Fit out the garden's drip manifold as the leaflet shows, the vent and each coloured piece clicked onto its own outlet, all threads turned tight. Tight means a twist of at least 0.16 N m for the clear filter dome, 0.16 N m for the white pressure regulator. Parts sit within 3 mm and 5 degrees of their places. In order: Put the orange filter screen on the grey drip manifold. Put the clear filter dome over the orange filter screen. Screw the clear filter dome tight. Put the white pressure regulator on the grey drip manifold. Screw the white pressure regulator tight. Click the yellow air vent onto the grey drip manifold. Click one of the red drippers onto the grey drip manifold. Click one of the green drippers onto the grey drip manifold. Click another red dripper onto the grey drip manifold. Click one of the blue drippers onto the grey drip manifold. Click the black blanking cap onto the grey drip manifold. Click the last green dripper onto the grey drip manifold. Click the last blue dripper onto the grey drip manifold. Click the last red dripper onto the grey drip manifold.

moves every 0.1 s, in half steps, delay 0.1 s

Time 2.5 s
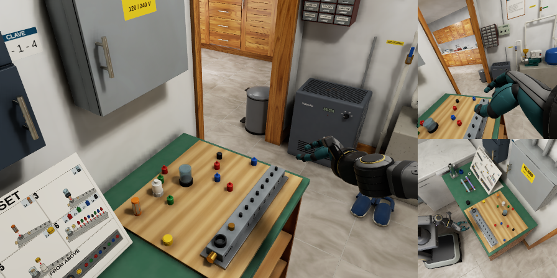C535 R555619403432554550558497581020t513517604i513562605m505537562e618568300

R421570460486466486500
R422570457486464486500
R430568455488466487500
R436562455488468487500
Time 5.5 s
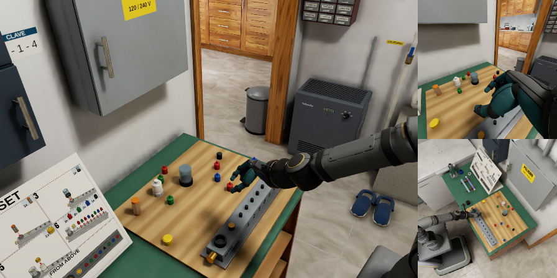C535 R514642406429571499502503600021t513516604i513562605m505537562e606567344

B548463545
B542467539
B534472532
B526478525
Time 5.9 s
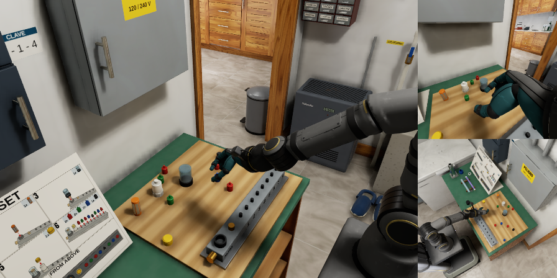C535 R501642416430571490489503599021t513516604i513562605m505537562e600567368

B517486516
B507494507
hold
hold
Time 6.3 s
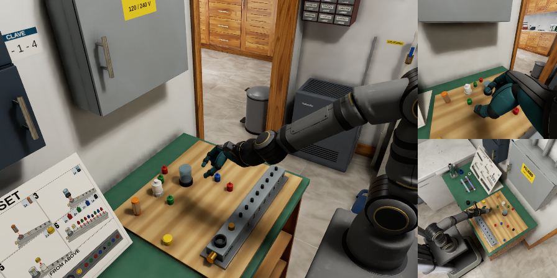C535 R497642419431571487485504599021t513516604i513562605m505537562e597567377

hold
hold
hold
hold
R483510504500498500500
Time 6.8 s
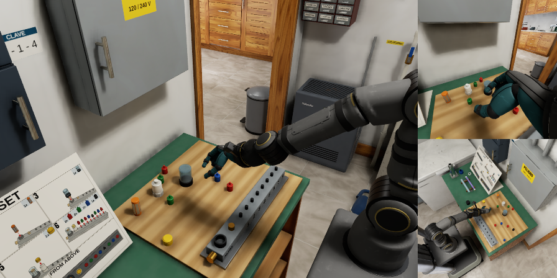C535 R497642419431571487485503599021t513516604i513562605m505537562e597567376

R462520509500494500500
R437534514499490502500
R421542516499486502500
R407550519499484504500
